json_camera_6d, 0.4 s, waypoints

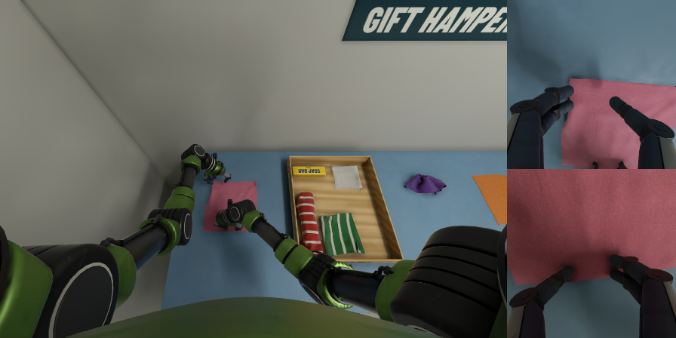R -109 261 970, 1 49 87, 100 2 -2, 50, tips 0 -34 146, 12 33 146, -12 33 147. L -173 57 1048, -1 49 87, 100 0 1, 50, tips 0 34 145, 12 -33 147, -12 -33 146. Base. Head 0 60. Camera 989, 0 -49 -87
{"right": {"position": [-0.109, 0.261, 0.970], "rotation": [0.023, -0.871, 0.490, 1.000, 0.016, -0.019], "gripper": 0.050, "thumb": [0.000, -0.034, 0.146], "index": [0.012, 0.033, 0.146], "middle": [-0.012, 0.033, 0.147]}, "left": {"position": [-0.173, 0.057, 1.048], "rotation": [0.000, -0.870, 0.493, 1.000, 0.005, 0.009], "gripper": 0.050, "thumb": [0.000, 0.034, 0.145], "index": [0.012, -0.033, 0.147], "middle": [-0.012, -0.033, 0.146]}, "base": [0.000, 0.000, 0.000], "head": [-0.001, 1.052]}

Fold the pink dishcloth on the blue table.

{"right": {"position": [-0.108, 0.263, 0.972], "rotation": [0.023, -0.870, 0.492, 1.000, 0.011, -0.027], "gripper": 0.053, "thumb": [0.000, -0.037, 0.146], "index": [0.012, 0.033, 0.146], "middle": [-0.012, 0.033, 0.147]}, "left": {"position": [-0.119, 0.065, 1.051], "rotation": [0.008, -0.870, 0.492, 1.000, 0.013, 0.006], "gripper": 0.050, "thumb": [0.000, 0.034, 0.145], "index": [0.012, -0.033, 0.147], "middle": [-0.012, -0.033, 0.146]}, "base": [0.000, 0.000, 0.000], "head": [-0.002, 1.051]}
